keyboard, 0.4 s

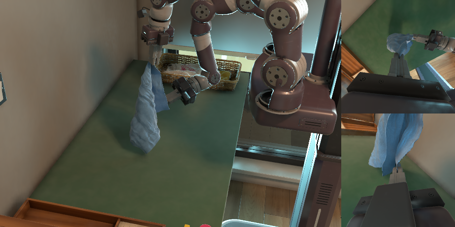R -12 818 1393, -83 27 -48, -55 -48 68, 2. L -43 602 1305, -12 99 7, 85 6 52, 3. Base. Camera 1744, 1 53 85, 100 -2 0

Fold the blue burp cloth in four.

R> d3 r12 w10 i8 e5 l3 x2 L> d12 f5 s7 k1 e2 x3
